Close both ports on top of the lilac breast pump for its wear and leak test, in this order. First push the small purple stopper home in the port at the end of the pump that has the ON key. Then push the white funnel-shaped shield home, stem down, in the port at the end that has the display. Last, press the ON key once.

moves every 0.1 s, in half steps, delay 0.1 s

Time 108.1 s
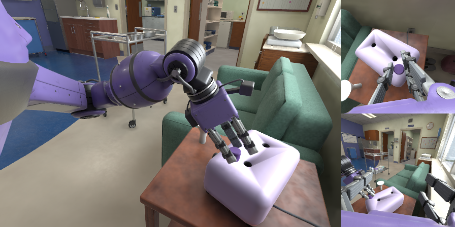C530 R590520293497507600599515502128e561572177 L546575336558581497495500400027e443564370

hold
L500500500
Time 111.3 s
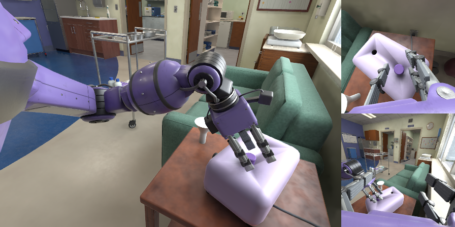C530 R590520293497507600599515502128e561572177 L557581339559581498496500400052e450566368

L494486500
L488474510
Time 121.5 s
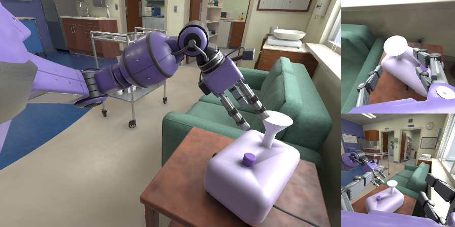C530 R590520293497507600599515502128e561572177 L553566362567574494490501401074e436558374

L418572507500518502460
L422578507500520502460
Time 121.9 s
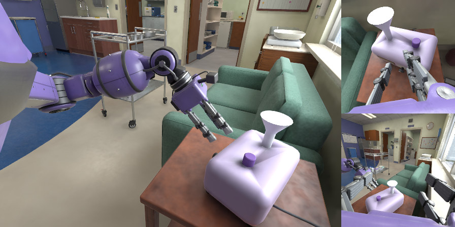C530 R590520293497507600599515502128e561572177 L535583363565574484475500403019e414560369

L434582506500518502500
L438580504500520502500
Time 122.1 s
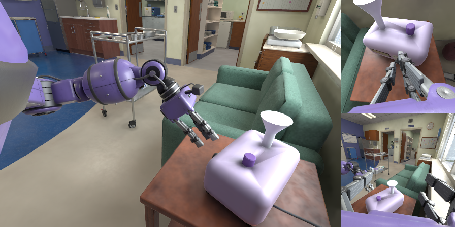C530 R590520293497507600599515502128e561572177 L528592363564574479469500405014e406561366

L452574500500516502500
L474564495
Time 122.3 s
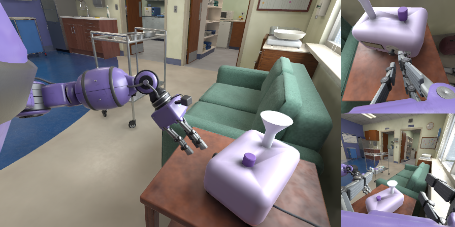C530 R590519293497507600599515502128e561572177 L522600363562575475462500407014e401562363

L492550492
L502532492
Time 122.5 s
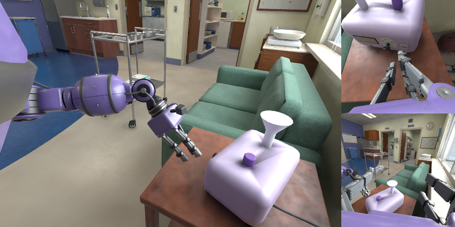C530 R590520293497507600599515502128e561572177 L521606362562575474462500408014e400564361

L504516494e504514492
L502506498
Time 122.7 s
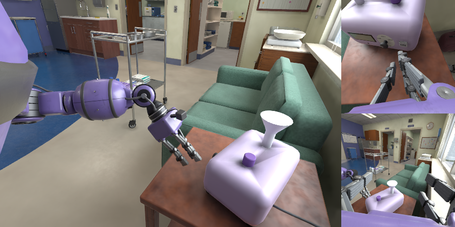C530 R590520293497507600599515502128e561572177 L521608362561575474462500408014e401566361

hold
hold
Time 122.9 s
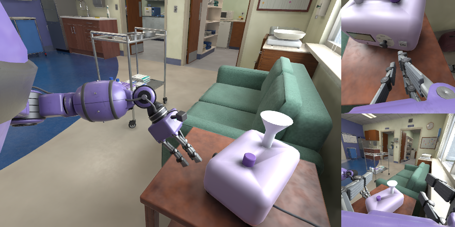C530 R590520293497507600599515502128e561572177 L521608362561575475462500408014e401566360

hold
L506502494
L510504488
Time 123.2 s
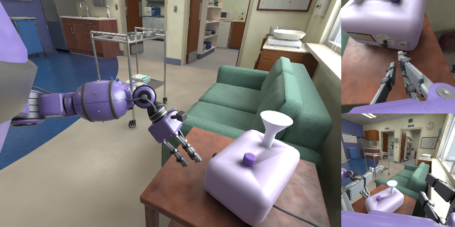C530 R590520293497507600599515502128e561572177 L522608362561575475462500408014e401566361

L515504483
L517504481
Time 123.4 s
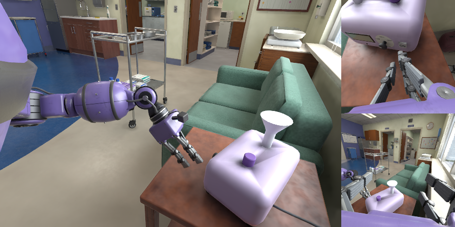C530 R590520293497507600599515502128e561572177 L523609360561575475462500408014e403567360

L517506481
L517506483
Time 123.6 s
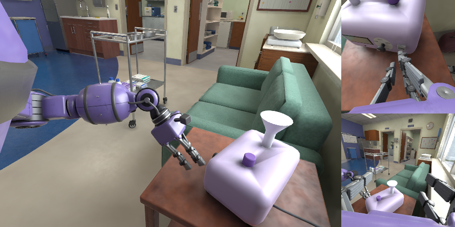C530 R590520293497507600599515502128e561572177 L525609358561575475462500408014e404568360

L515504485
L515504485
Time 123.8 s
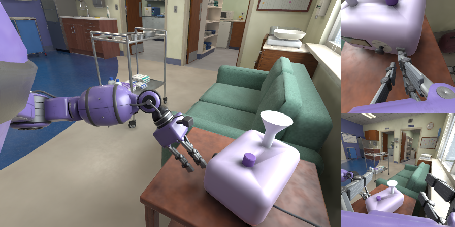C530 R590519293497507600599515502128e561572177 L526610357561575475462500408013e405569360

L514504487
hold
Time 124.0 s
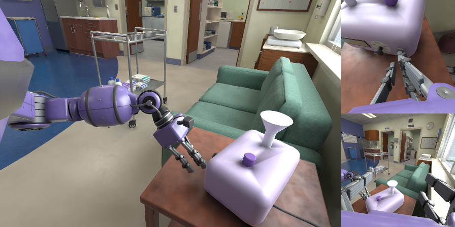C530 R589519293497507600599515502128e561572177 L526610356561575474462500408013e405569360

L514504491
hold
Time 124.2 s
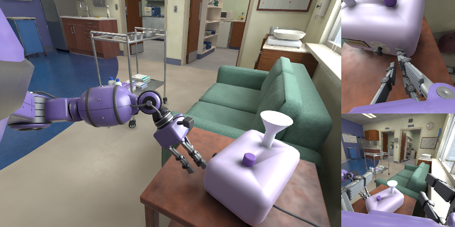C530 R589519293497507600599515502128e561572177 L526610356561575474462500408013e405569360

L512504492
L506502500
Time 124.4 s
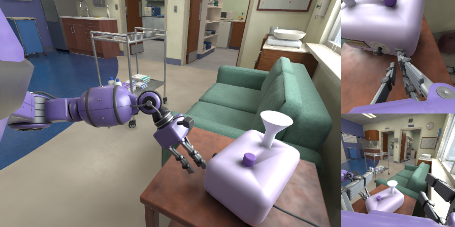C530 R589519293497507600599515502128e561572177 L526610356561575474461500408013e405569360

L498496510
L481486527
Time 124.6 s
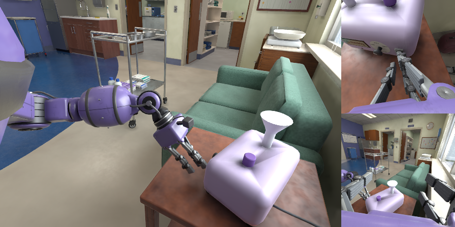C530 R590520293497507600599515502128e561572177 L526610356561575474461500408013e404569360

L462472545502500500540
L454452550502500500540
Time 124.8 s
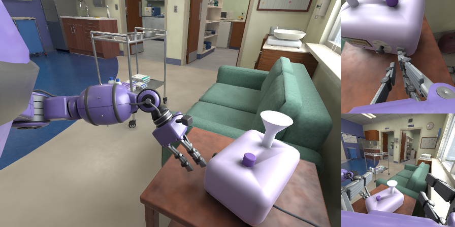C530 R590520293497507600599515502128e561572177 L523608360561575474462500408014e401565361

L460436545500500500540
L471438533500500502540
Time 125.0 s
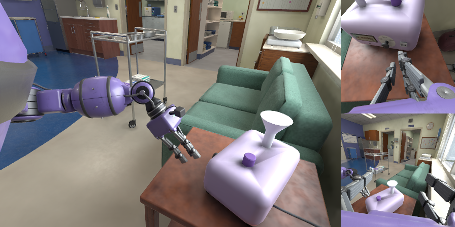C530 R590519293497507600599515502128e561572177 L518601365562575475462500408019e397559363

L479448523500500500538
L487464516
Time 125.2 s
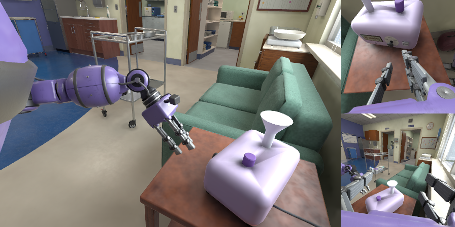C530 R590520293497507600599515502128e561572177 L515595368561575475462500408054e395555364

L492478510
hold
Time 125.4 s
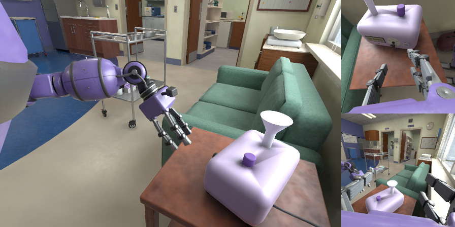C530 R590520293497507600599515502128e561572177 L514591370562575475462500408063e394554365

L500498500
hold
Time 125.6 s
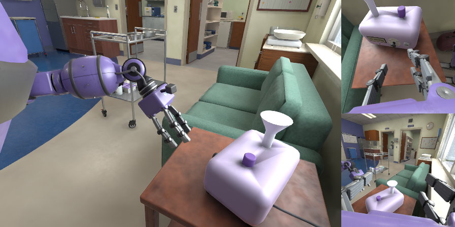C530 R590520293497507600599515502128e561572177 L513591370561575475462500408063e394554365

hold
L500500500
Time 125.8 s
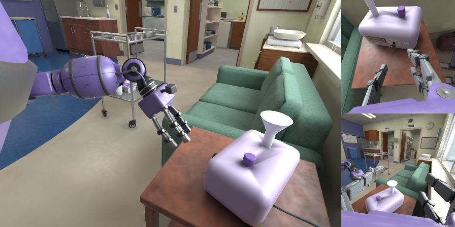C530 R590520293497507600599515502128e561572177 L513591370562575475462500408063e394554365

hold
hold
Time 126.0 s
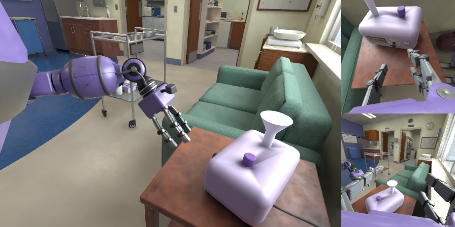C530 R590520293497507600599515502128e561572177 L513591370562575475462500408063e394554365

hold
hold
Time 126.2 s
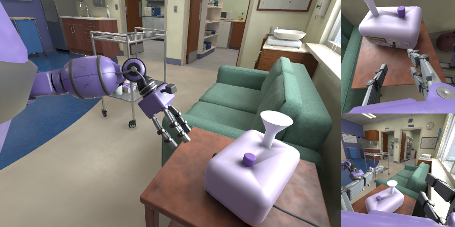C530 R590520293497507600599515502128e561572177 L513591370562575475462500408063e394554365

hold
hold
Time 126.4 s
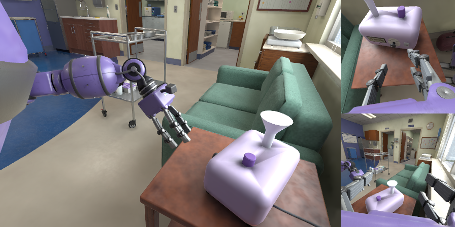C530 R590520293497507600599515502128e561572177 L513591370562575475462500408063e394554365

hold
hold
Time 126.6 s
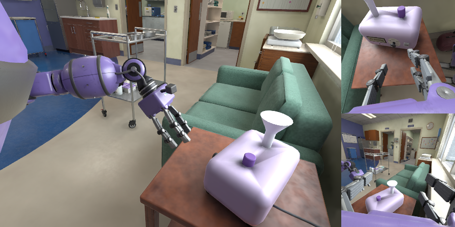C530 R590520293497507600599515502128e561572177 L513591370562575475462500408063e394554365

hold
hold
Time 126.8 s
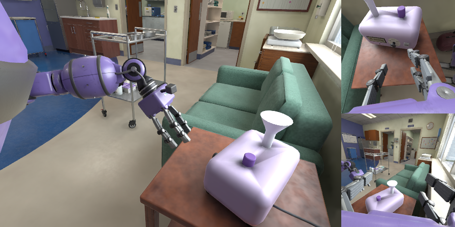C530 R590520293497507600599515502128e561572177 L513591370562575475462500408063e394554365

hold
hold
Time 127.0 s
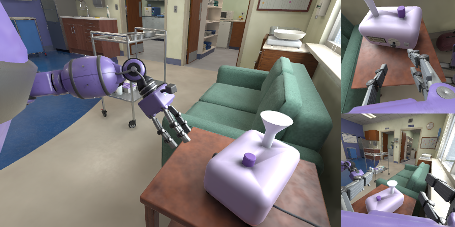C530 R590520293497507600599515502128e561572177 L513591370562575475462500408063e394554365

done
